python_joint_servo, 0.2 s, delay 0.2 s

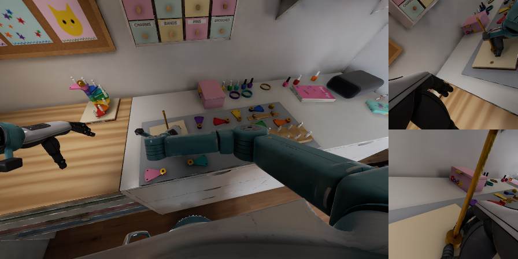R joints 60 1 -88 84 9 -101 143, 507 24 22, 40 23 -89, 58 -81 5, 15, tips 18 26 107, 17 67 108, 6 45 63. L joints 66 84 -64 130 71 -55 25, 416 304 171, 0 0 -100, -91 42 0, 96, tips 15 12 123, 21 -106 124, 4 -106 125. Torso joints 339. Base. Head -12 52. Camera 131 -15 538, 60 -13 -79, -21 -98 0
right.servo_j([1.049, 0.017, -1.536, 1.464, 0.158, -1.763, 2.491])
right.gripper.move(0.015)
right.move_thumb(0.018, 0.026, 0.107)
right.move_index(0.017, 0.067, 0.108)
right.move_middle(0.006, 0.045, 0.063)
left.servo_j([1.156, 1.472, -1.111, 2.272, 1.239, -0.964, 0.438])
left.gripper.move(0.096)
left.move_thumb(0.015, 0.012, 0.123)
left.move_index(0.021, -0.106, 0.124)
left.move_middle(0.004, -0.106, 0.125)
torso.move(0.339)
base.move(0.000, 0.000, 0.000)
head.move(-0.209, 0.906)

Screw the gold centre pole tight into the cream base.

right.servo_j([1.196, 0.374, -1.680, 1.722, 0.270, -1.046, 2.008])
right.gripper.move(0.028)
right.move_thumb(0.015, 0.015, 0.106)
right.move_index(0.016, 0.074, 0.107)
right.move_middle(0.006, 0.044, 0.071)
left.servo_j([1.157, 1.471, -1.110, 2.272, 1.240, -0.967, 0.438])
head.move(-0.208, 0.905)
